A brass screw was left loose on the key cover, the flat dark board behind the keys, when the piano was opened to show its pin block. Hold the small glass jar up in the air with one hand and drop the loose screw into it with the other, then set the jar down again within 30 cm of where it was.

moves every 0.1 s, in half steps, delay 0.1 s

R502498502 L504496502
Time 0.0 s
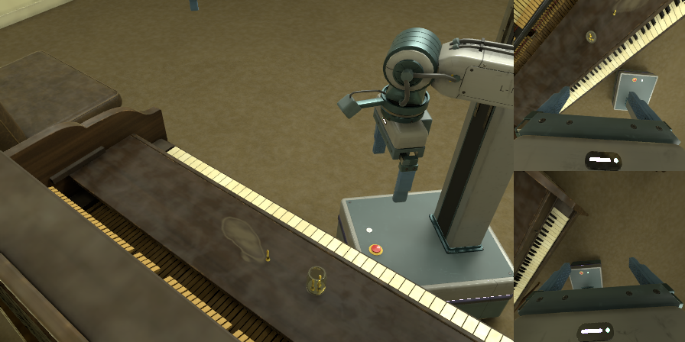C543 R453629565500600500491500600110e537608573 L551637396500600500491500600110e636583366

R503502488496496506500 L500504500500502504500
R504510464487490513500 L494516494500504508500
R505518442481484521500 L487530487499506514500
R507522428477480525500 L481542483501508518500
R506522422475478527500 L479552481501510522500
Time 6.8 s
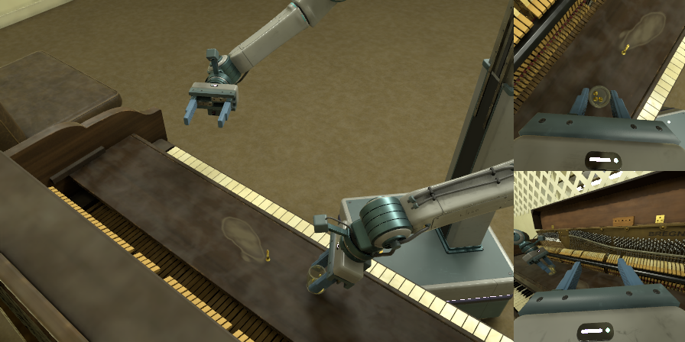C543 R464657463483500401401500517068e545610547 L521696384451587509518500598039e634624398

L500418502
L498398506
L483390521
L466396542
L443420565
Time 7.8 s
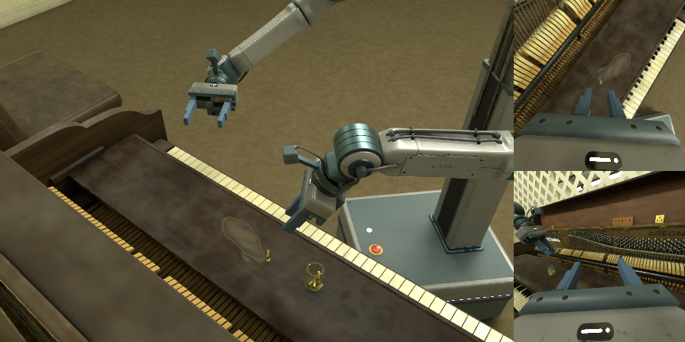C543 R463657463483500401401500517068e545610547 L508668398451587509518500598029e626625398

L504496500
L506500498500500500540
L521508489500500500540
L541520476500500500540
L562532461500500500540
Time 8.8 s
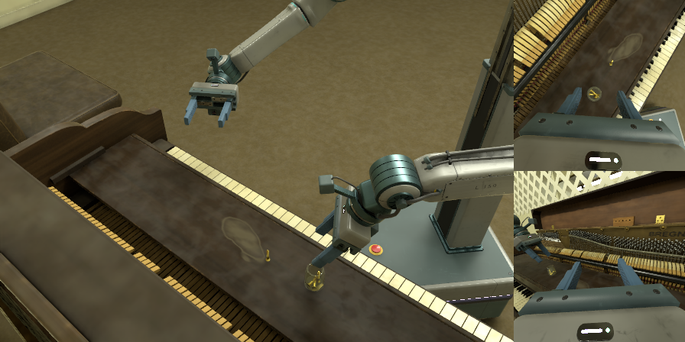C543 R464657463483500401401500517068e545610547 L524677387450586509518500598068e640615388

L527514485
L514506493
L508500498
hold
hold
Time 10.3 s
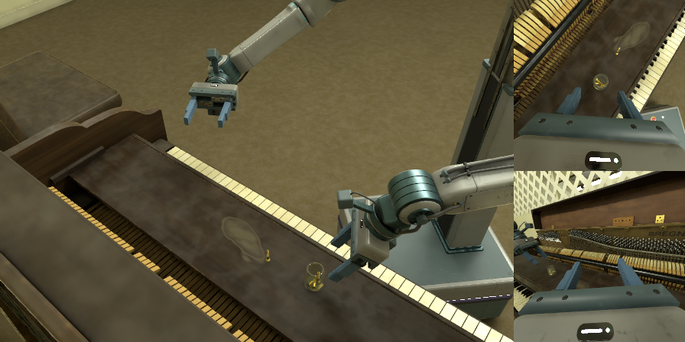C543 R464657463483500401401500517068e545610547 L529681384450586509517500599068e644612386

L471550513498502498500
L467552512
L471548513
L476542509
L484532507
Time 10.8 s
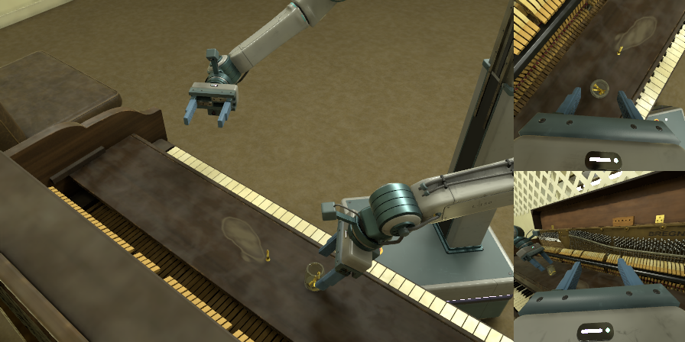C543 R463657463483500401401500517068e545610547 L523691385451587509518500598068e638622395

L488522503
L494512504
hold
hold
L502496502500500500460
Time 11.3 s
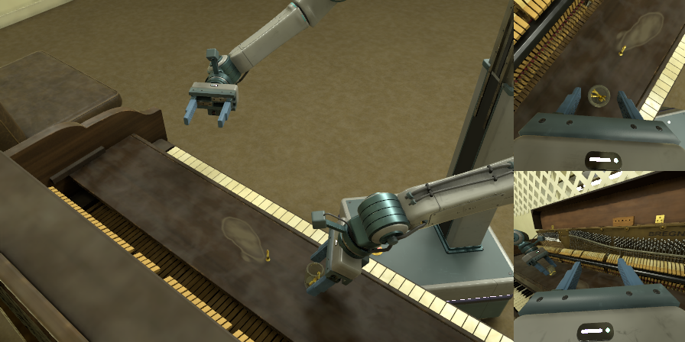C543 R464657463483500401401500517068e545610547 L520696386451587509518500598068e633626400

L502496502500500500460
L502496502500500500460
L502496502500500500460
L502496502500500500460
L502496502500500502490
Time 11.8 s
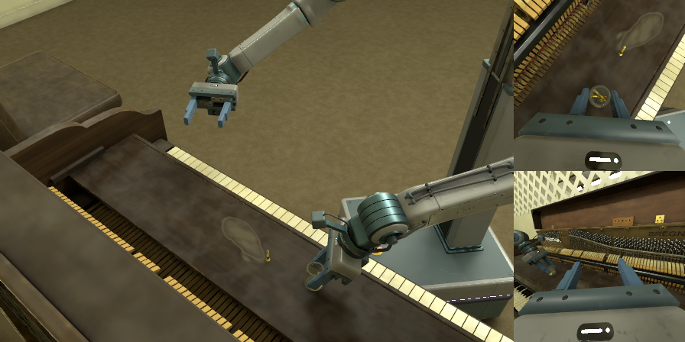C543 R464657463483500401401500517068e545610547 L520696386451587509518500598039e633626400

L502496502500500502490
L502496502500500500490
hold
hold
hold
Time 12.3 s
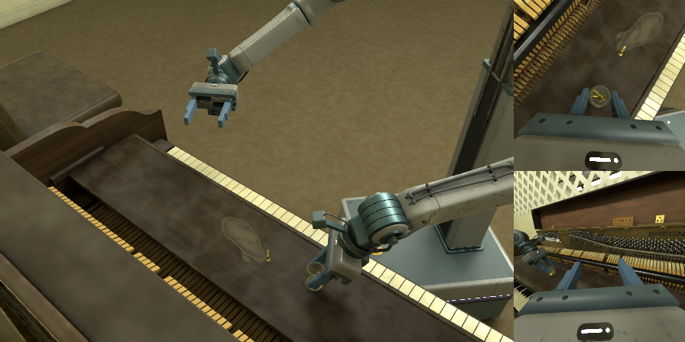C543 R464657463483500401401500517068e545610547 L520696386451587509518500598039e633626400

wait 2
L502474500
L502446502
L500410502
L496388510
L477384529
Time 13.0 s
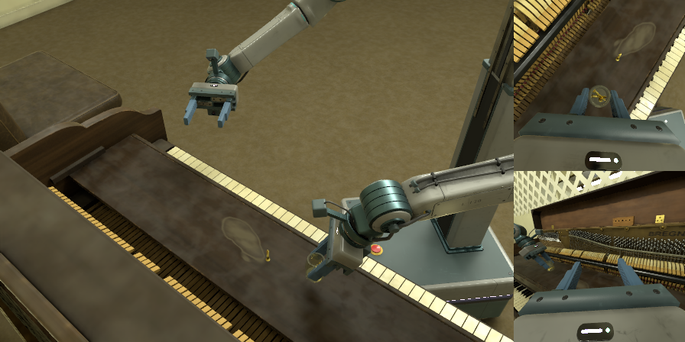C543 R464657463483500401401500517068e545610547 L520683386451587509518500598039e636620393

L455398552
L432424575
L418448590500498502500
R502496504 L411464598
L409470600
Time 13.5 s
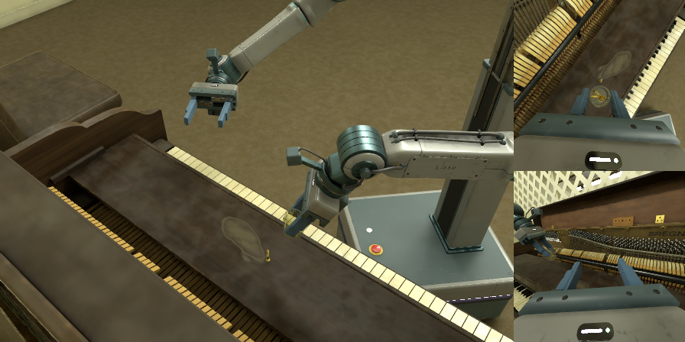C543 R463657463483500401401500517068e545610547 L506668402451587509517500598039e623627402

L411470600
L411470600
L411470600
L409470600
L409472600
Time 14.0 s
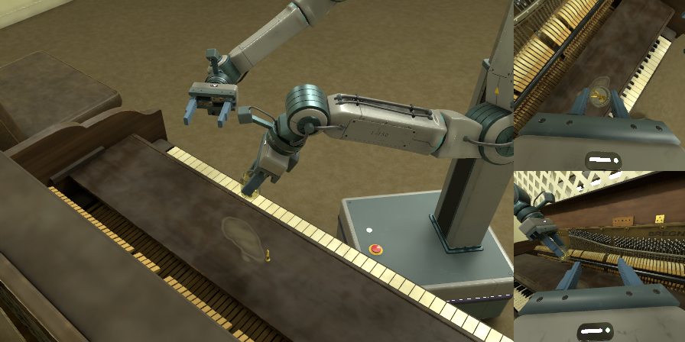C543 R463657463483500401401500517068e545610547 L487663421451587508517500598039e605636422

L411472600
L413472600
L415470602
L427474609
L444478615
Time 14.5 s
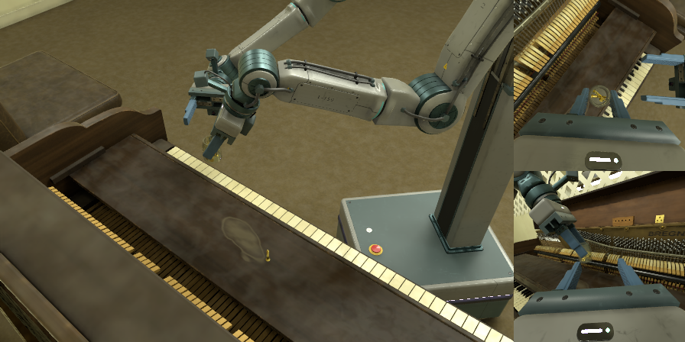C543 R463657463483500401401500517068e545610547 L467657443451587508517500598039e583635445

L472484613
L493488604
L508492580
L511496561
L508498534
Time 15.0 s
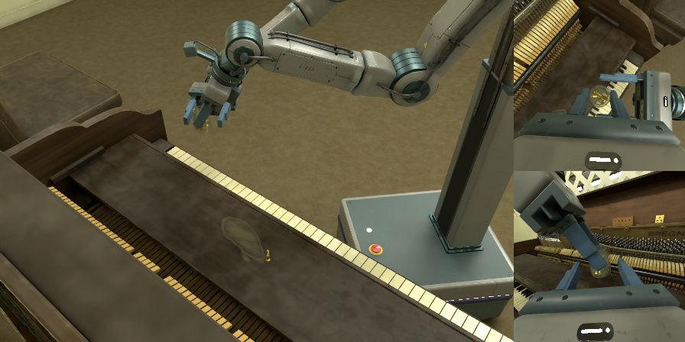C543 R463657464483500401401500517068e545610547 L462655466450586508517501599039e577632466

hold
hold
R504494502500500500460
R504494502500500500460
R506494502500500500460
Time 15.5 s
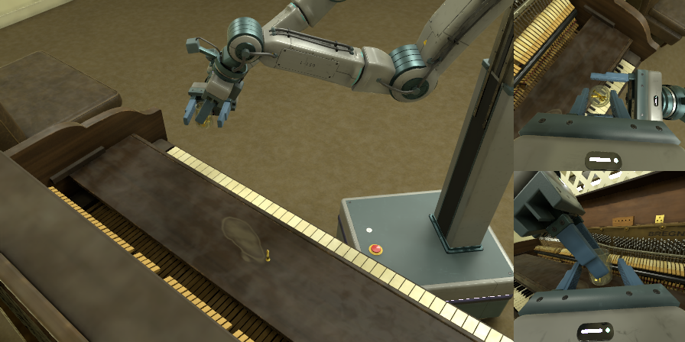C543 R463657463483500401401500517068e545610547 L463655468451587508517500599039e577633470

hold
hold
R504494502500500500460
R506494502500500500490
R506494502500500500490
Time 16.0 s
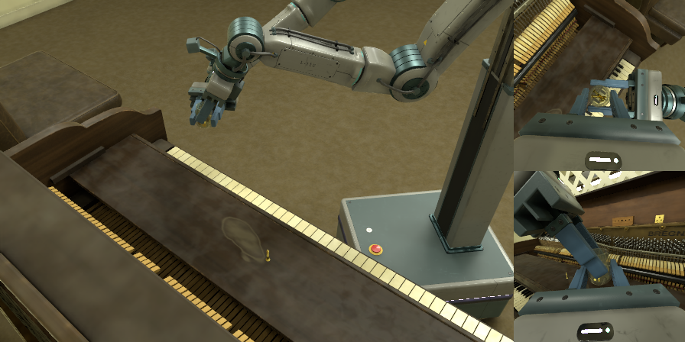C543 R463657463483500402402500517039e545610547 L463655468451587508517500599039e577633470

R506494502500500500490
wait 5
L502498500500500502523
hold
hold
R506494502
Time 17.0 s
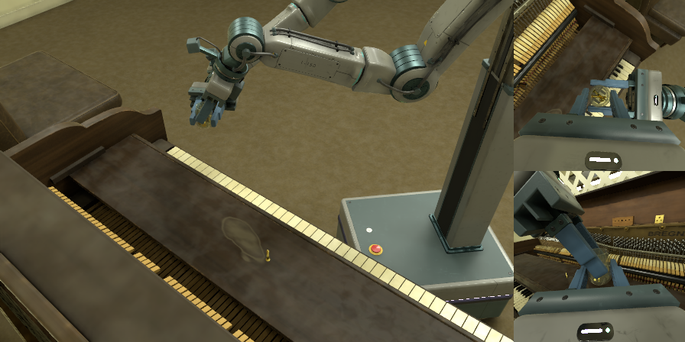C543 R463657463483500402402500517039e546610547 L463655468451586509517500599039e577633469

hold
hold
L502496502
hold
L506480500
L512454499
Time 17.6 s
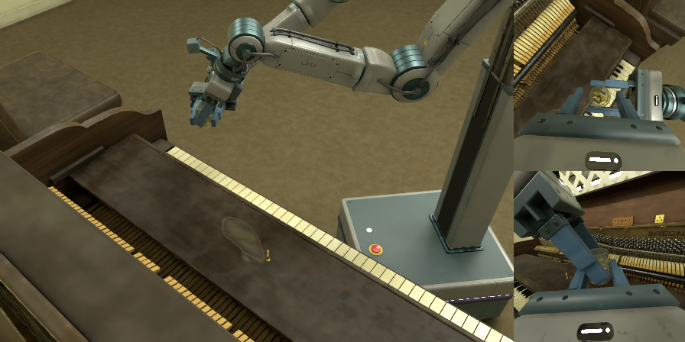C543 R463657463483500402402500517039e546611547 L463655468450586508517500599062e578633470

L527430485
L542422464
L555436435
L562462409
L567484391
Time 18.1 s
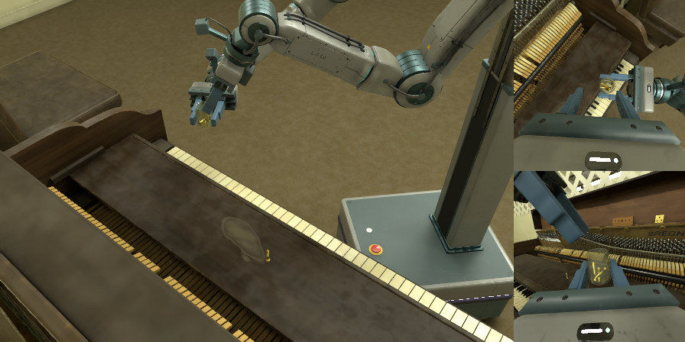C543 R463657464483500401401500517039e546611547 L472641459450586508517501599062e580635461

L568498383
L568508385
L565524389
L563544399
L557566409
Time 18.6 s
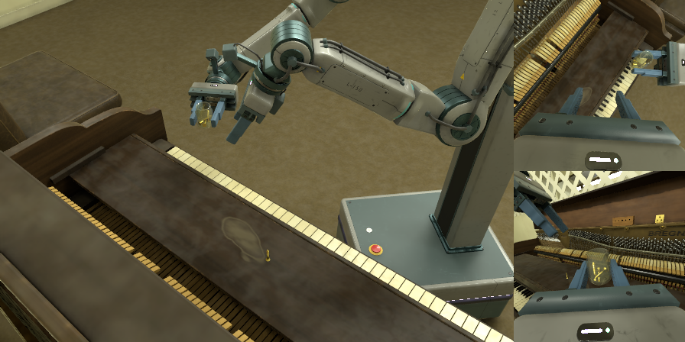C543 R463657463483500402402500517039e546611547 L485644435450586508517500599062e591637438

L550582418500500500470
L548592424
L546596426
L546598424
L546594426
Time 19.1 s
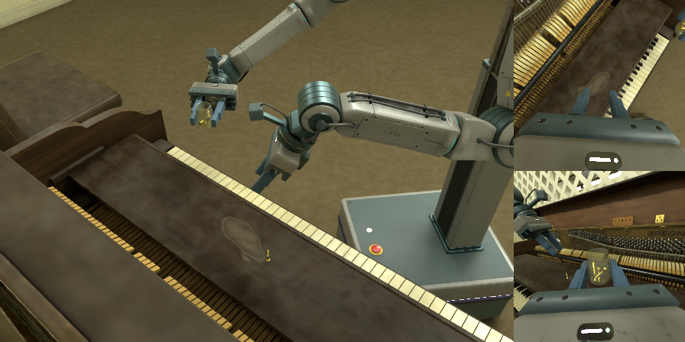C543 R463657463483500402402500517039e546610547 L496666415450586509517500598032e613635416

L545590430
L539580438
L533566448
L524546463
R504496504 L515526479
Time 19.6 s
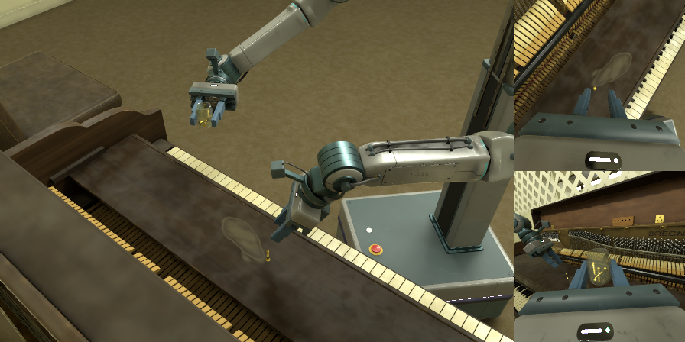C543 R463657463483500402402500517039e546610547 L504682402450586509517500598032e621632410

hold
hold
hold
L490518504
L478538507500500498500
L470550509
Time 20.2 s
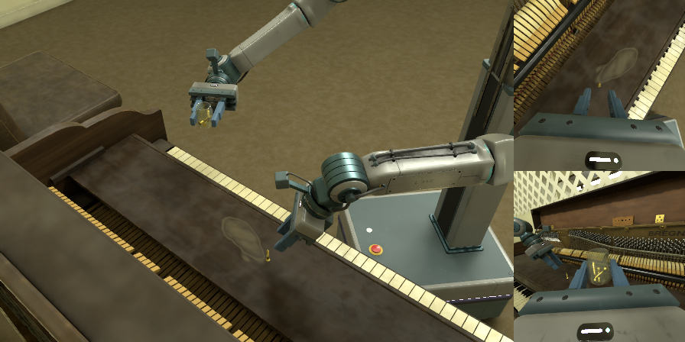C543 R464657463483500402402500517039e546610547 L504686400450586509517500599032e621632409

L469546511
L478538509
L484528507498500500500
L492514504
hold
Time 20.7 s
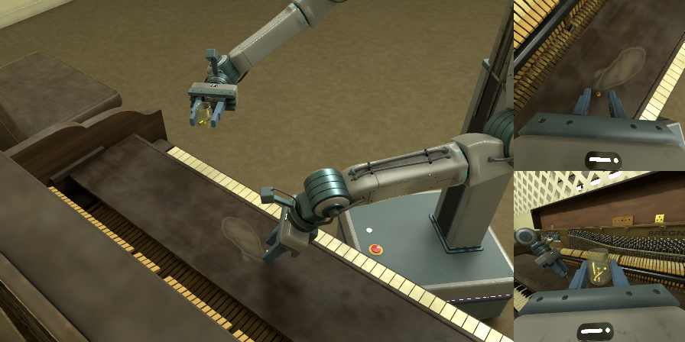C543 R463657463483500402402500517039e546610547 L498696402451587509517500598032e613635416

hold
L502498502500500500468
hold
hold
L502496502
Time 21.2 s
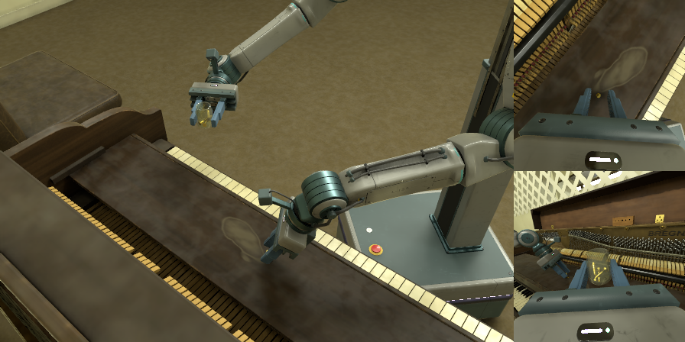C543 R463657463483500402402500517039e546610547 L498697402451587509517500598020e612635416

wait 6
L502496500
hold
hold
hold
L502472502
L502444502
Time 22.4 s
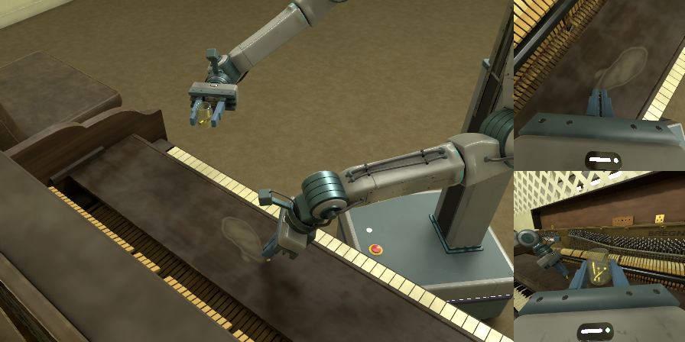C543 R463657463483500402402500517039e546610547 L498697402451587509517500598003e612635416

L502410502
L500388508
L491378524
L480382545
L465398570
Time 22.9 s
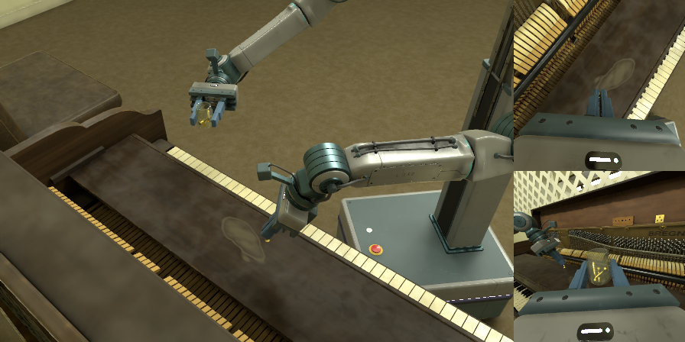C543 R464657463483500401401500517039e546610547 L497679403451587508517500598003e614632411

L456414588
L449426602
L449432606
L449434606
L451434606
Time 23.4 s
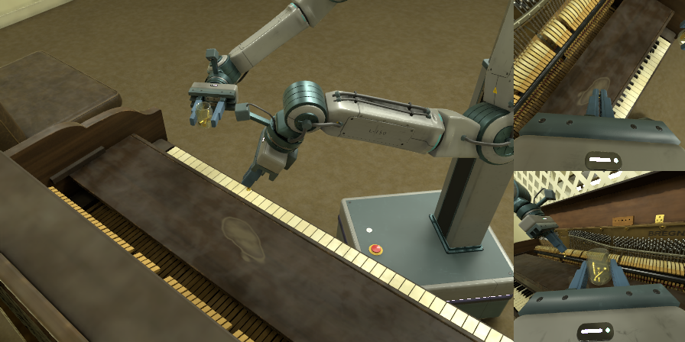C543 R463657463483500402402500517039e545610547 L488660421451587508517500598003e602636423

L449434606
L449434608
L447436608
L449440608
L449452608
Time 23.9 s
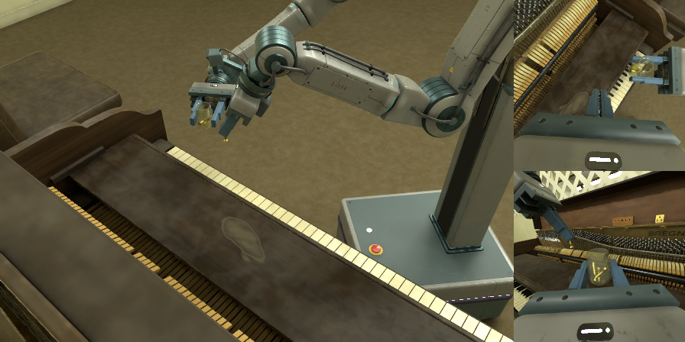C543 R463657463483500402402500517039e546610547 L475645447451587509517500598003e582635451

L451468604500500502500
L458484590
L466496572
L480500547
L491500526
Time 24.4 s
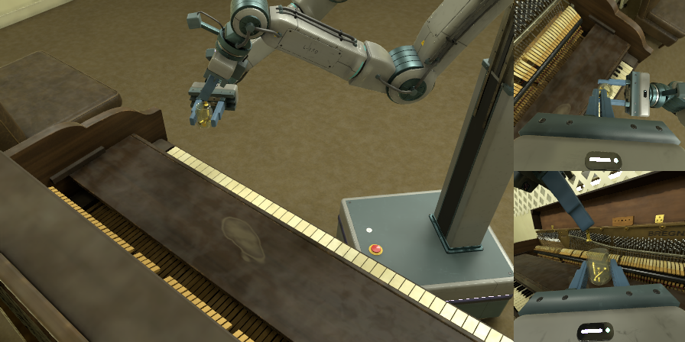C543 R463657464483500402402500517039e546610547 L465640466451587508517500598003e574631468

hold
hold
hold
L502508502
L500520502
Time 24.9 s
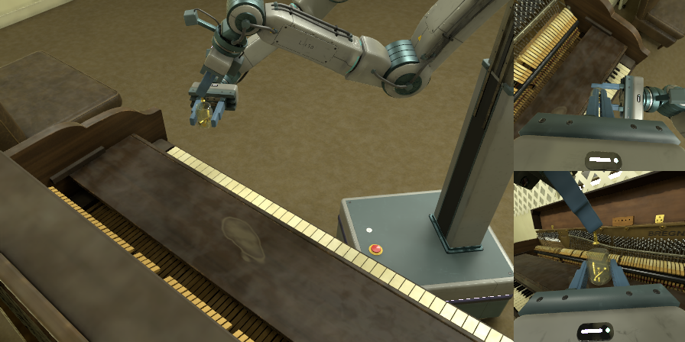C543 R463657463483500402402500517039e546610547 L464641469451586509517500598003e574630471

L500526502
L502524502500500500540
L502514502500500500540
L502504502500500500540
L502498500500500500540
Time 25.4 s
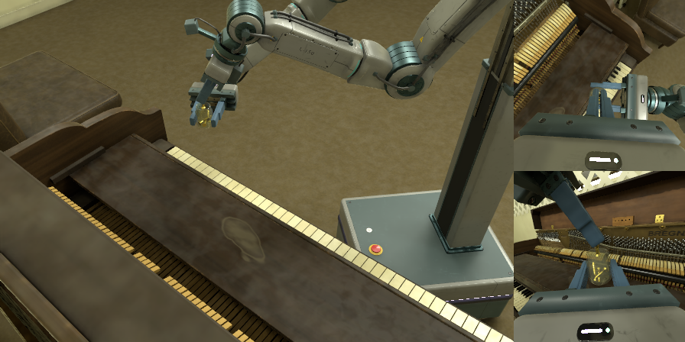C543 R463657463483500402402500517039e546610547 L463646469451587509517500598003e575631471

L502496500500500500539
hold
hold
hold
hold
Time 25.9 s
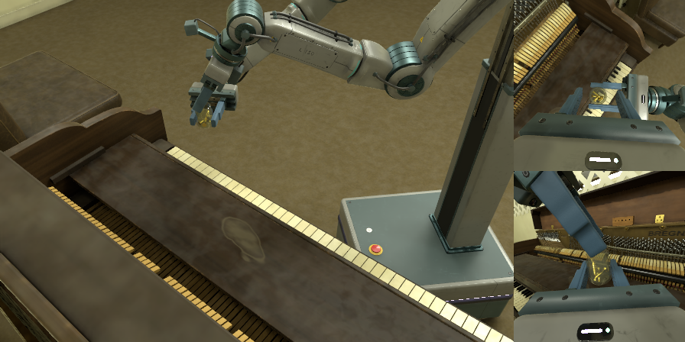C543 R463657463483500402402500517039e546610547 L463646469451587509517500598063e575631470

hold
L502520502
L500542500
L500552500
L498542498
L500524500
L502510500
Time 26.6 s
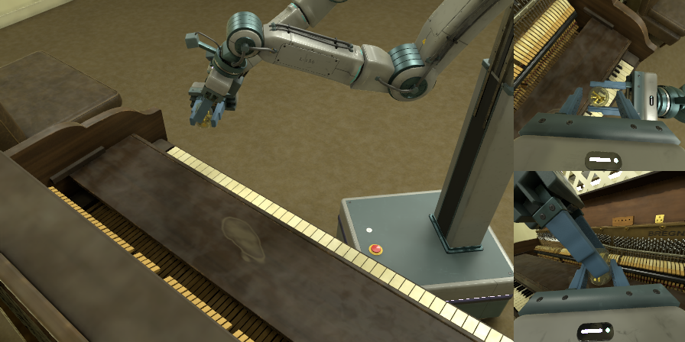C543 R463657463483500402402500517039e546610547 L463654469451587509517500598063e577632470

hold
L504498502500500500460
L502496502500500500460
L502496500500500500460
hold
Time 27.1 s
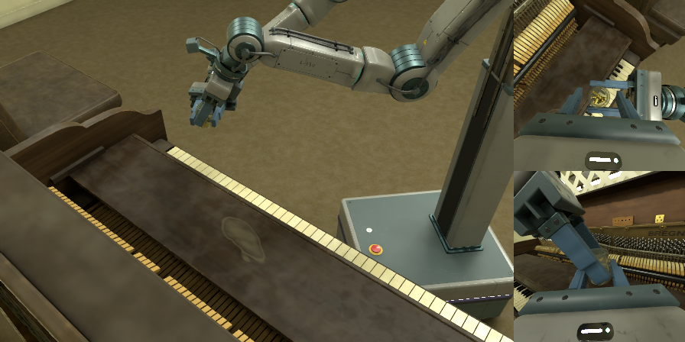C543 R463657463483500402402500517039e546610547 L463655469451587509517500598052e577632470

L502498500500500502460
L502498502500500502490
L502496502500500500490
L502496502500500500490
hold
hold
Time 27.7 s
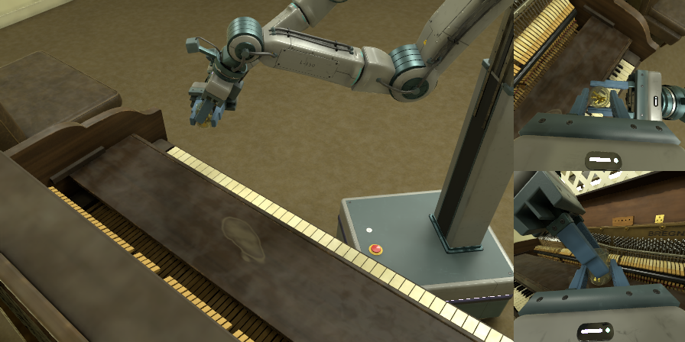C543 R463657464483500402402500517039e546610547 L463655469451587509517500598039e577632470

hold
hold
R506494502500500500529
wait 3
L502498500
hold
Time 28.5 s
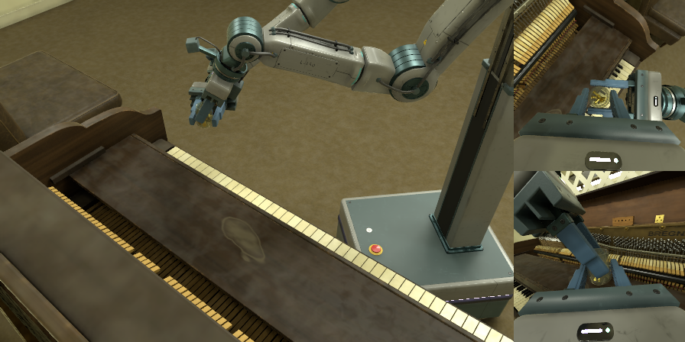C543 R463657464483500402402500517053e546611547 L463655469451587509517500598039e577632470

hold
hold
R507496516 L501496488
R510496541 L500498466
R515496565 L509502438
R518494575 L528512415
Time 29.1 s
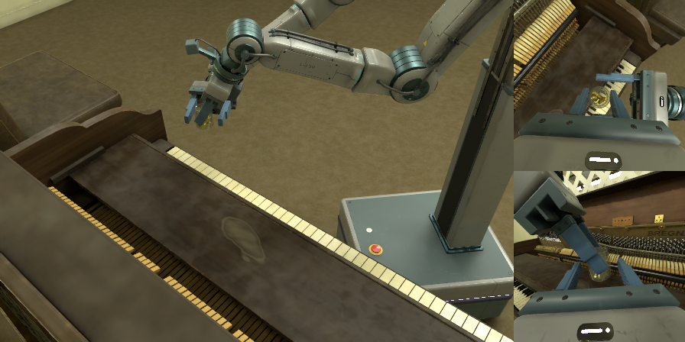C543 R464657467483500402402500517068e552617549 L462655465451587509517500598039e577633465

R519494571 L551522400
R515494559 L569530397
R510494541 L579534400
L581536402
L581536404
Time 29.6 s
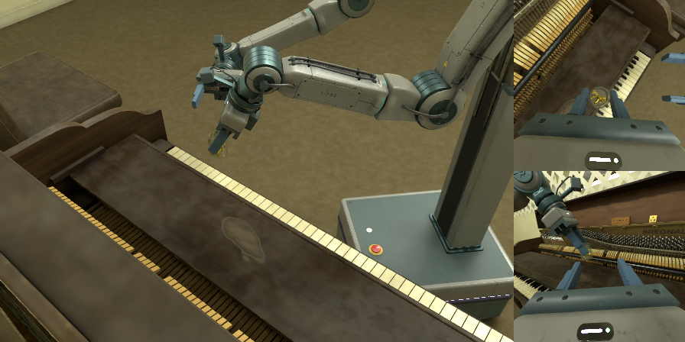C543 R467657480483500402402500517068e559625555 L473661446451586509517500598039e587637449

L581536404
L581536404500502500500
R504496502 L581534404
L581534404
L581534404
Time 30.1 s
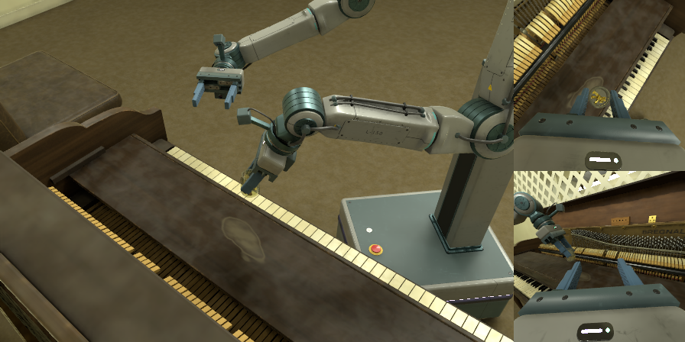C543 R467657481483500402402500517068e559625556 L492670421451586509518500598039e611637422

L581534404
L581534404
L581536406
L581536406500500498500
L574540416
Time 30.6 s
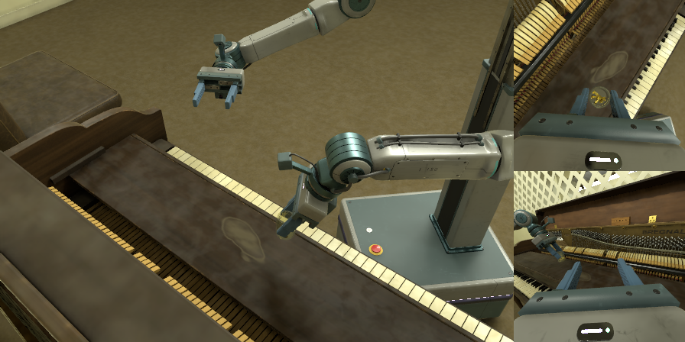C543 R467657481483500401401500517068e559625556 L508678402450586509518500598039e626629405

L562548429
L544556450498500500500
L527558471
L513552489
L506542498
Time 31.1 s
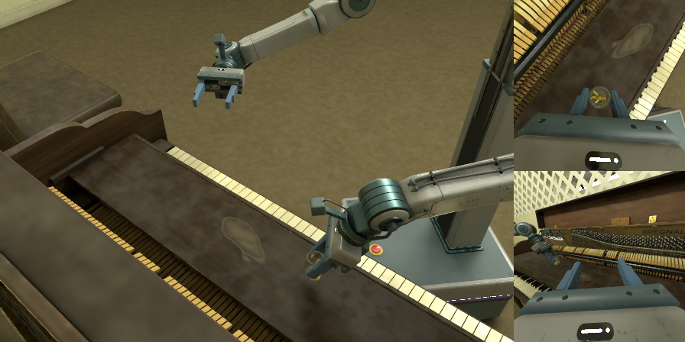C543 R467657481483500402402500517068e559625556 L520690387451587509518500598039e635623397

L502526500
hold
L502502502
hold
hold
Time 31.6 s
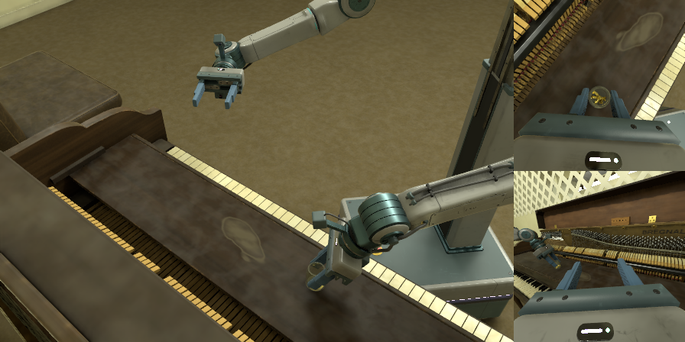C543 R467657481483500402402500517068e559625556 L521696386451587509518500598039e634625400

hold
hold
hold
R502494504
hold
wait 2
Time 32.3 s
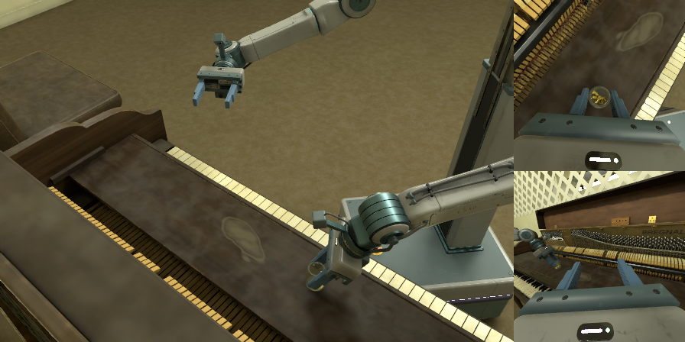C543 R467656481483500402402500517068e559625556 L521696386451587509518500598039e634625399

L502498502500500500529
hold
hold
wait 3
L504494502
L510476500
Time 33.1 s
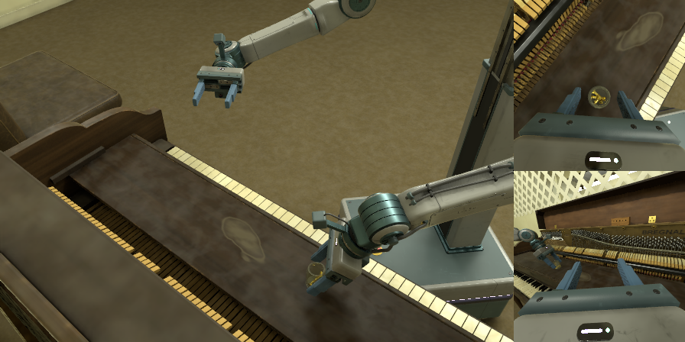C543 R467656481483500402402500517068e559625556 L521696386451587509518500598068e634625400

L520456497
L532428496
L540412494
L542408494
L540414496
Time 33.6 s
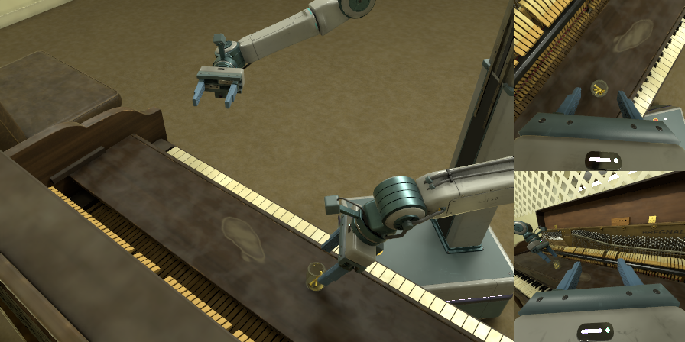C543 R467656481483500401401500517068e559625556 L526684385451587509518501598068e640618392

L534426498
L526440499
L516462501
hold
hold
